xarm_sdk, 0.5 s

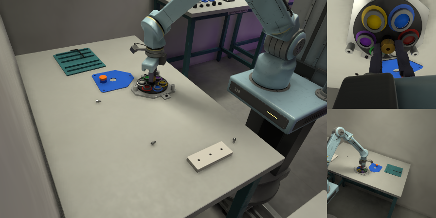R 501 -207 49, 1 0 -100, 76 65 1, 22. Base. Camera 924 502 543, -44 -65 -62, -85 52 6
arm.set_servo_cartesian([501.4, -206.7, 48.7, 179.4, 0.1, 130.7])
arm.set_gripper_position(260)
base.move(0.0, 0.0, 0.0)

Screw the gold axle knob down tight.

arm.set_servo_cartesian([498.4, -208.4, 50.0, 179.4, 0.1, 131.1])
arm.set_gripper_position(438)
base.move(0.0, 0.1, 0.0)
